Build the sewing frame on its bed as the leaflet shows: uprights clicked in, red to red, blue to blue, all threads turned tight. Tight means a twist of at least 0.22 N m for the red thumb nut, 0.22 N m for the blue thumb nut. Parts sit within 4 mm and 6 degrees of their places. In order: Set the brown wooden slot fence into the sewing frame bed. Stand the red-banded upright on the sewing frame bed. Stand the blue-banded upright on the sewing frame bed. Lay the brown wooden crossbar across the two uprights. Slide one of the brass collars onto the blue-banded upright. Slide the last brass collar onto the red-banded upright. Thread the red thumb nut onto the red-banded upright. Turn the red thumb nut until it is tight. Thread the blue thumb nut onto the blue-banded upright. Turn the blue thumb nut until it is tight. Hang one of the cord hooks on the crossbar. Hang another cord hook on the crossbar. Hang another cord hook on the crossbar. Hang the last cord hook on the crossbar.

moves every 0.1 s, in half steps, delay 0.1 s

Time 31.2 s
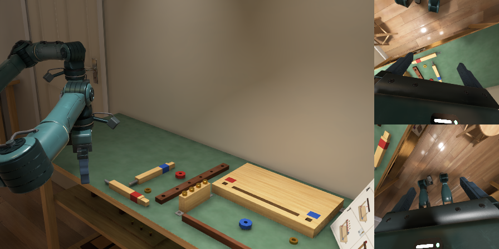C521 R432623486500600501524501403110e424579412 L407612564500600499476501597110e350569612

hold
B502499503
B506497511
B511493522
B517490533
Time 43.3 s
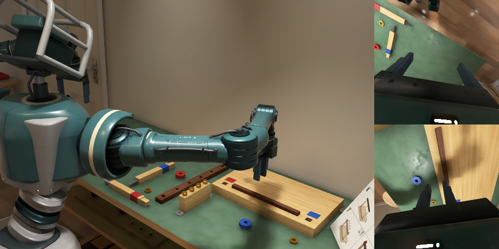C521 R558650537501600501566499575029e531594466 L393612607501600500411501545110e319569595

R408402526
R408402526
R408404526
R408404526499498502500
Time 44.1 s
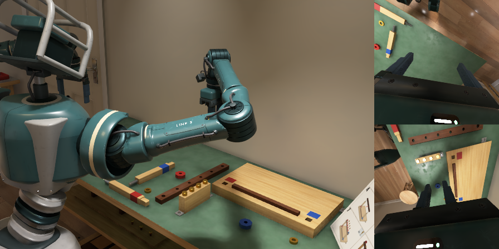C521 R521610547500600501566499575029e529578476 L393612607501600500411501545110e319569595

R488486503
hold
hold
B500498495
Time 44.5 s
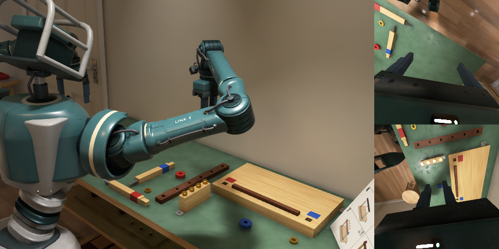C521 R517606548500600500566500575029e528576478 L393612607501600500411501545110e319569595

B500492482
B500484464
B500476447
R504502498 B500472439
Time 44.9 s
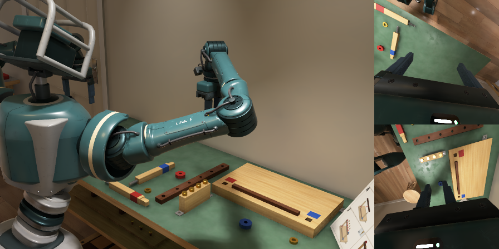C521 R522606541500600500569500572029e530576470 L401612607501600499413501550110e327569598

B500471438
B500475446
B500482460
B500491477
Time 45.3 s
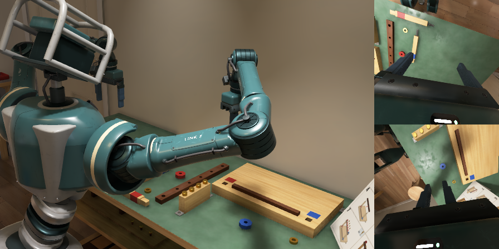C521 R540606510499600500582500558029e534576438 L433612597501600500424501565110e360569603

hold
hold
hold
hold
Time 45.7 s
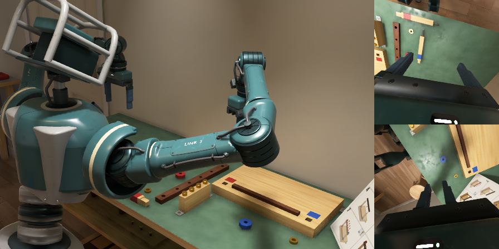C521 R540606507500600500583500556029e534576436 L436612596501600499426501567110e362569604

hold
hold
L501504498498498499460
L505520486492486497460
